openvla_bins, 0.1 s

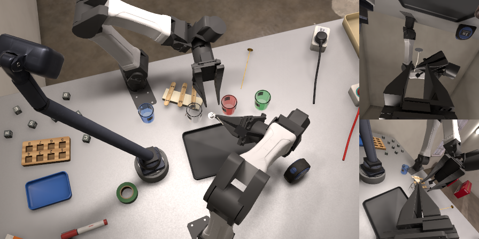R 107 -5 1192, -74 -40 54, 30 -92 -27, 2. L 92 -50 1263, 20 93 -31, 98 -19 6, 34. Camera 1280, -6 -43 -90

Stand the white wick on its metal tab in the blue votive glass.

128 128 128 128 128 128 7 130 122 137 136 123 118 115
